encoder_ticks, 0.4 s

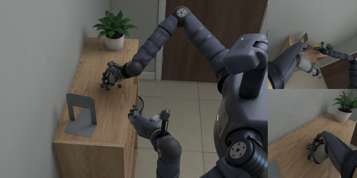R joints -54 139 39 108 55 -63 154, 629 -291 30, 49 21 -84, 40 -92 0, 10, tips 18 29 106, 18 64 108, 6 44 67, -10 41 60, -22 41 54. L joints 45 19 7 134 82 -97 90, 395 89 262, -19 -95 -23, -98 17 11, 96, tips 15 12 123, 21 -106 124, 4 -106 125, -13 -107 122, -28 -104 102. Torso joints 751. Camera 376 990 1150, 6 -75 -66, -100 -9 0
1429,3628,2488,3272,2678,1332,3806,10,18,29,106,18,64,108,6,44,67,-10,41,60,-22,41,54,2563,2263,2125,3571,2980,949,3070,96,15,12,123,21,-106,124,4,-106,125,-13,-107,122,-28,-104,102,751

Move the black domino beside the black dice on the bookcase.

1452,3603,2482,3430,2613,1292,3872,0,17,32,105,19,57,105,6,45,64,-10,43,57,-21,42,52,2563,2263,2125,3571,2980,949,3070,96,15,12,123,21,-106,124,4,-106,125,-13,-107,122,-28,-104,102,751
